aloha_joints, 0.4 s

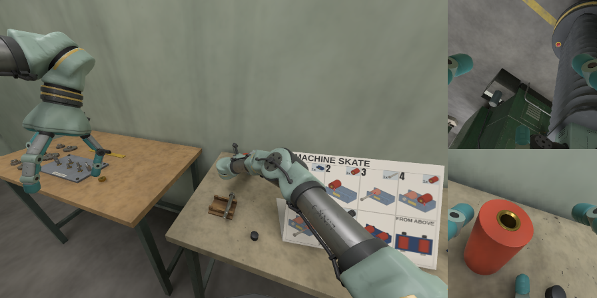R joints 95 1 -141 51 -154 82 7, 789 -232 67, 71 -64 -31, -67 -74 0, 108, tips 0 -62 147, 54 31 147, -54 31 147. L joints 144 32 -137 84 -104 145 -74, 416 317 311, -36 23 -91, 58 -70 -41, 109, tips 0 63 147, 54 -31 147, -54 -31 147. Torso joints 313. Base. Camera 118 -10 515, 87 -11 -48, -12 -99 0
[2.517, 0.557, -2.383, 1.475, -1.807, 2.525, -1.296, 0.77, 0.000, 0.063, 0.147, 0.054, -0.031, 0.147, -0.054, -0.031, 0.147, 1.650, 0.016, -2.464, 0.892, -2.685, 1.436, 0.115, 0.76, 0.000, -0.062, 0.147, 0.054, 0.031, 0.147, -0.054, 0.031, 0.147, 0.313, 0.000, 0.000, 0.000]

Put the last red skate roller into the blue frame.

[2.516, 0.556, -2.383, 1.474, -1.807, 2.525, -1.296, 0.77, 0.000, 0.063, 0.147, 0.055, -0.031, 0.147, -0.054, -0.031, 0.147, 1.644, 0.021, -2.462, 0.883, -2.689, 1.423, 0.118, 0.71, 0.000, -0.056, 0.147, 0.050, 0.029, 0.147, -0.050, 0.028, 0.147, 0.313, 0.000, 0.000, 0.000]
